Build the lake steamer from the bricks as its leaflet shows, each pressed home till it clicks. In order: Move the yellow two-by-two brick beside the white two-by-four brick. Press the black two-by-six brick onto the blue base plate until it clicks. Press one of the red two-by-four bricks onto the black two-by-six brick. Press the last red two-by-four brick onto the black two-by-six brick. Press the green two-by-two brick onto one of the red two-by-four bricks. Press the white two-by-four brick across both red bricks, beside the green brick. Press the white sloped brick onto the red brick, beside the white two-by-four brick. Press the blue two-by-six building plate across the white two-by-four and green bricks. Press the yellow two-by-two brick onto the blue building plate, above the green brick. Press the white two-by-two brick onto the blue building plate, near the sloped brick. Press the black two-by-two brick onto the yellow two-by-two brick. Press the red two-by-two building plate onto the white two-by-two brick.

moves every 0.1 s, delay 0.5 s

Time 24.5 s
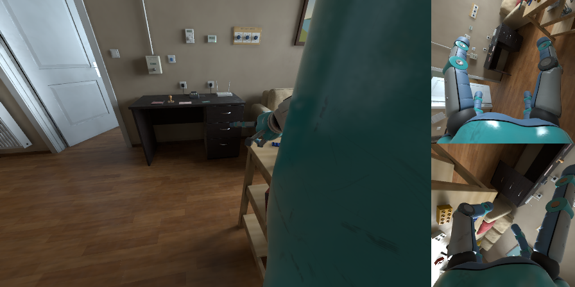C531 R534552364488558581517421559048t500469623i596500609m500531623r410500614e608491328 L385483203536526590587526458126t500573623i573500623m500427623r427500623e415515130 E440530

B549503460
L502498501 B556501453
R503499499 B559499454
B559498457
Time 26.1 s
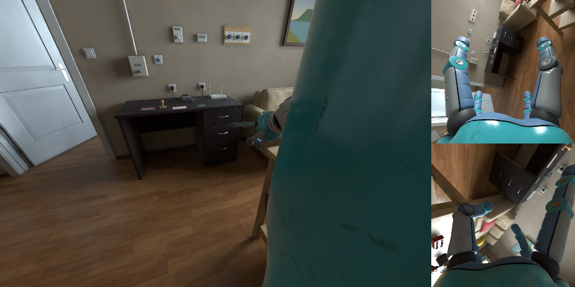C531 R534552364488557581518421558048t500469623i596500609m500531623r410500614e605491331 L385482203536526590587527458126t500573623i573500623m500427623r427500623e415515130 E440530

B553495459
B558495454
B562494449
R500500502 B564494444
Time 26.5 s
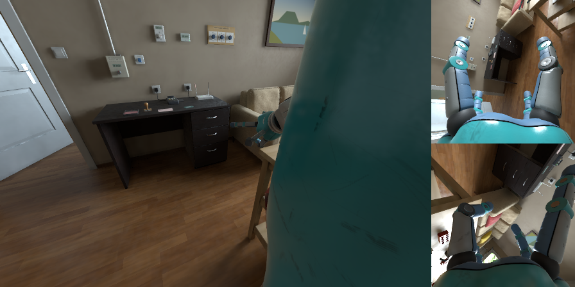C531 R534552364488557581518421558048t500469623i596500609m500531623r410500614e605491331 L384483203536526590587527458126t500573623i573500623m500427623r427500623e417515128 E440530

B568493440
B569492441
B569492441
L500499502 B568492441
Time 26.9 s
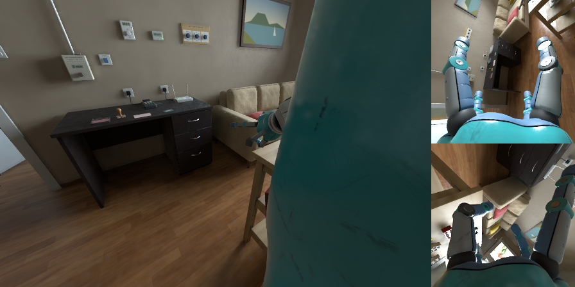C531 R534552364488557581517421558048t500469623i596500609m500531623r410500614e606490331 L384483204536526590587526458126t500573623i573500623m500427623r427500623e419515127 E440530

B567491445
B564490448
B561489450
B557489455
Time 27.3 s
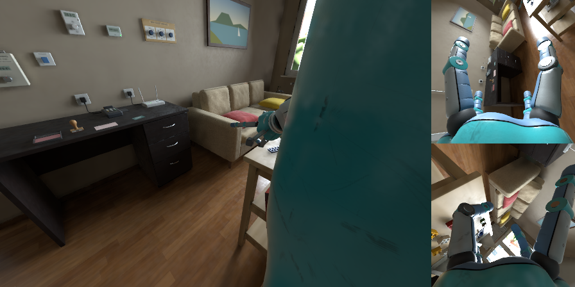C531 R534552364488557581517421559048t500469623i596500609m500531623r410500614e606490330 L384483204536526590587526458126t500573623i573500623m500427623r427500623e414515131 E440530

B552488462
B548487468
R500499500 B542486475
L501499499 B536485481
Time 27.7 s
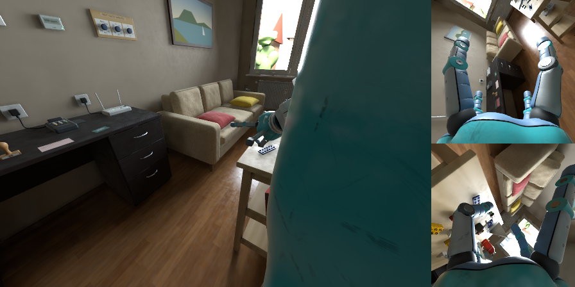C531 R535552364488557581517421559048t500469623i596500609m500531623r410500614e606490331 L384483204536526590587526458126t500573623i573500623m500427623r427500623e420515126 E440530

R500499499 L502498497 B530485490
B522484498
B515483506
R503498499
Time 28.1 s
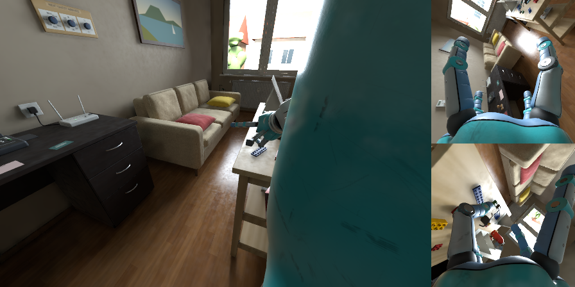C531 R534552364488557581517421559048t500469623i596500609m500531623r410500614e606490331 L384483204536526590587526458126t500573623i573500623m500427623r427500623e418515128 E440530

B506482514
B510483497
R499500500 B517484489
B524485492
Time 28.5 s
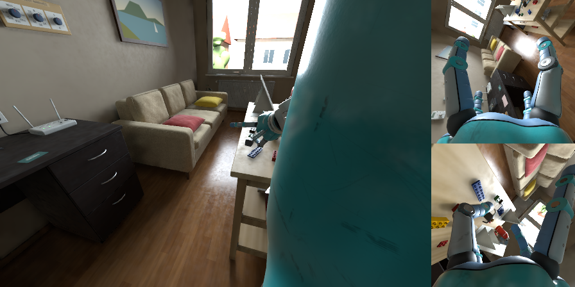C531 R534552364488557581517421559048t500469623i596500609m500531623r410500614e607491330 L384483203536526590587526458126t500573623i573500623m500427623r427500623e416515130 E440530

B529485493
B535485489
B541485484
B546486480
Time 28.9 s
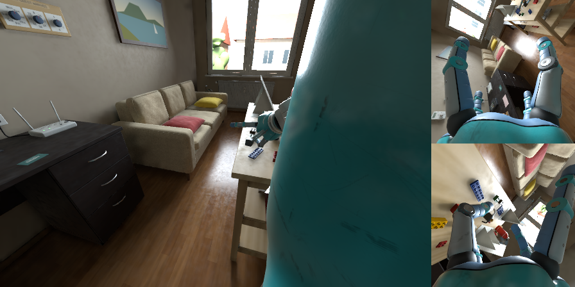C531 R534552364488557581518421558048t500469623i596500609m500531623r410500614e605491331 L385483203536526590587527458126t500573623i573500623m500427623r427500623e416515129 E440530

R500499501 L500499501 B551486475
L500499500 B555486470
B559486466
B564487462
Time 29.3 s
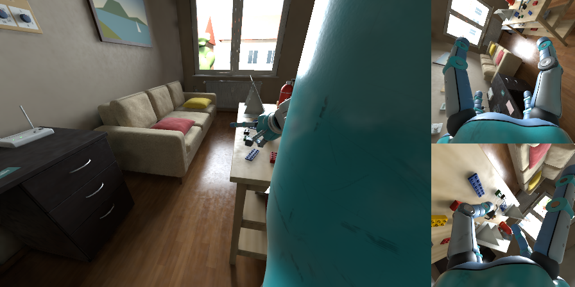C531 R534552364488557581518421558048t500469623i596500609m500531623r410500614e606491331 L384483203536526590587527458126t500573623i573500623m500427623r427500623e417515128 E440530

R500499499 B568487458
L499500502 B570487455
B572487453
R501499500 B574487453
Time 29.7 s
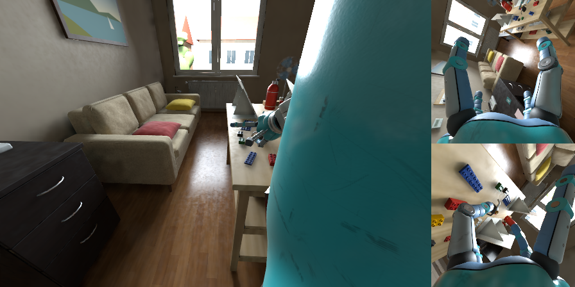C531 R534552364488557581517421558048t500469623i596500609m500531623r410500614e606490331 L385483204536526590587526458126t500573623i573500623m500427623r427500623e419515127 E440530

B575487451
B576487449
B576486448
B575486449
